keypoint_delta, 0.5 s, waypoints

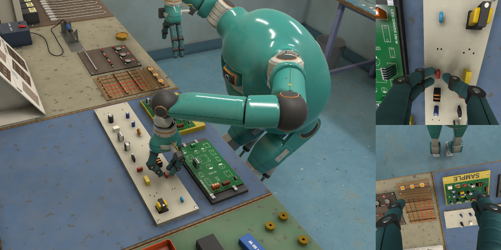R -26 627 1268, 0 100 0, 37 0 -93, 126, tips 0 -75 146, 12 74 147, -12 74 147. L -21 797 811, 3 100 2, -89 3 -46, 15, tips 0 17 146, 12 -15 147, -12 -15 147. Base. Camera 834, 3 61 79, 100 -5 0

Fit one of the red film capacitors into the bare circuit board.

L500508500511500505489501495t500494500i500504500m500506500 B500500500
